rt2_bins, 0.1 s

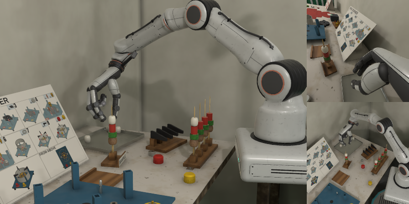R 658 -252 129, -23 27 -93, 84 54 -5, 24, tips 22 44 177, 34 89 178, 9 89 178, -14 57 94, -30 55 84. Base. Camera 278 1291 522, 13 -97 -21, -99 -13 0

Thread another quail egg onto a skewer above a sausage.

0 143 121 121 130 127 115 210 128 128 128 128 128 128 128 128 128 128 128 128 128 128 128 128 128 128
